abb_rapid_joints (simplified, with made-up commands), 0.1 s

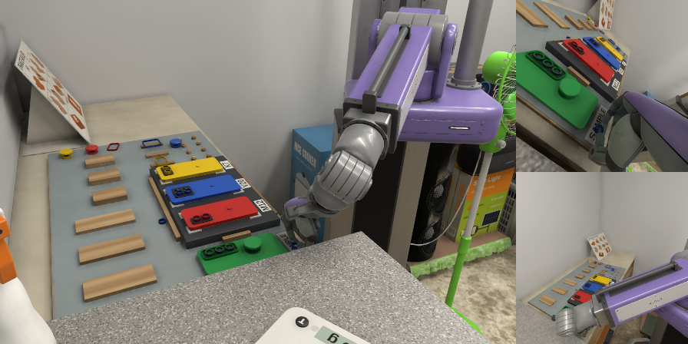R joints 22 74 13 -28 -97 131, 401 -244 15, 0 0 -100, -87 -50 -1, 6, tips 17 30 104, 18 65 105, 7 36 86, -9 31 78, -18 32 70. Torso joints 696. Base. Camera 1094 -257 526, -89 -8 -45, -9 100 0
MoveAbsJ [21.9,73.6,13.4,-28.2,-97.4,130.6], v10, fine, tool0;
g_MoveTo 5.9;
Set_thumb [17.4,30.0,104.5];
Set_index [17.9,65.3,105.3];
Set_middle [6.5,36.4,86.4];
Set_ring [-9.1,31.4,78.4];
Set_little [-18.1,32.0,69.7];
Set_torso [696.0];
Set_base [0.0,0.0,0.0];

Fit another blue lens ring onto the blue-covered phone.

MoveAbsJ [21.9,73.0,14.3,-28.2,-96.8,130.9], v40, fine, tool0;
g_MoveTo 5.3;
Set_thumb [17.4,30.1,104.5];
Set_index [17.9,65.1,105.2];
Set_middle [5.7,36.3,87.0];
Set_ring [-9.2,31.2,77.6];
Set_little [-17.8,32.3,70.6];
Set_base [0.1,0.0,0.0];
